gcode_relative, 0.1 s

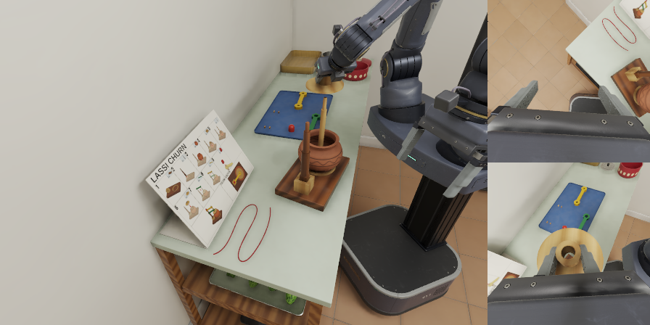R 376 -192 376, -11 -70 -71, -99 16 0, 39. L 447 309 383, 34 0 -94, 0 -100 0, 110. Base. Camera 889 613 781, -19 -76 -63, -95 31 -9

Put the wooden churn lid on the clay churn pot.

T1 G91 G1 X4.3 Y11.0 Z1.4 A-0.1 B0.0 C0.9 S29.1
